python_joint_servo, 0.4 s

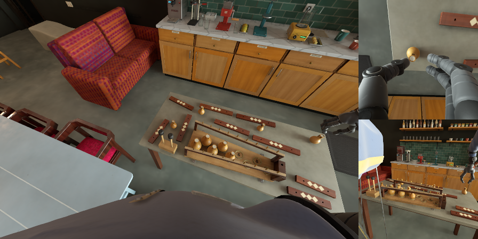R joints 89 73 -121 57 -63 17 7, 619 -956 173, 0 2 -100, 32 95 2, 39, tips 0 -31 177, 15 30 178, -15 30 178. Torso joints 888. Base. Camera 127 -8 933, 57 4 -82, 5 -100 -1
arm.servo_j([1.557, 1.265, -2.105, 0.988, -1.095, 0.298, 0.125])
arm.gripper.move(0.039)
arm.move_thumb(0.000, -0.031, 0.177)
arm.move_index(0.015, 0.030, 0.178)
arm.move_middle(-0.015, 0.030, 0.178)
torso.move(0.888)
base.move(0.000, 0.000, 0.000)

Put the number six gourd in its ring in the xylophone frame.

arm.servo_j([1.457, 1.187, -2.154, 0.848, -0.983, 0.396, 0.127])
